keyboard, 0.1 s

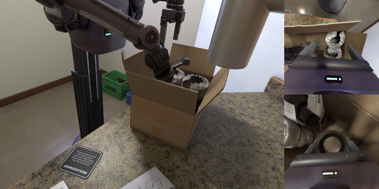R 168 378 591, 50 86 13, 24 0 -97, 86. L 132 183 766, 0 100 0, 59 0 80, 110. Camera 1414, 4 52 85, 100 -8 0

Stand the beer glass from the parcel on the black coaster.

R> r4 x6
